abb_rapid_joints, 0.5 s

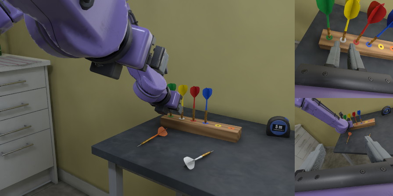R joints 142 42 44 136 123 -12 12, 409 41 325, 31 90 -30, 89 -38 -24, 94. L joints 125 18 -1 100 39 54 137, 584 468 89, 51 65 -56, 79 -62 0, 22. Torso joints 732. Camera 376 -428 384, 12 96 -27, 99 -12 0
T_ROB_R: MoveAbsJ [141.8,42.3,44.4,135.7,122.6,-11.9,11.7], vmax, fine, tool0;
T_ROB_R: g_MoveTo 94.0;
T_ROB_L: MoveAbsJ [124.5,17.7,-1.2,100.4,38.8,53.6,137.1], vmax, fine, tool0;
T_ROB_L: g_MoveTo 22.0;
Set_torso [732.3];

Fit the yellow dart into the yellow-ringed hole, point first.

T_ROB_R: MoveAbsJ [141.6,42.3,44.4,135.7,122.6,-12.0,11.7], vmax, fine, tool0;
T_ROB_L: MoveAbsJ [121.7,18.3,-1.7,96.9,38.2,51.7,137.8], vmax, fine, tool0;
